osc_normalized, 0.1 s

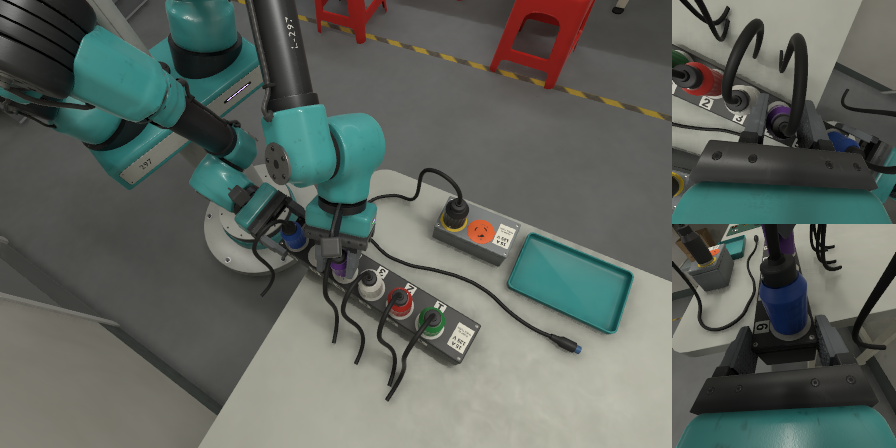R 582 -36 46, 95 19 -25, 20 -98 0, 70. L 712 -27 122, 30 -52 -80, -87 -49 0, 37. Camera 904 -97 671, -40 19 -90, 68 72 -15

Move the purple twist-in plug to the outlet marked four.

[0.000, 0.000, 0.000, 0.000, 0.000, 0.000, -0.19, 0.001, 0.003, -0.015, 0.000, 0.000, 0.000, 0.43]
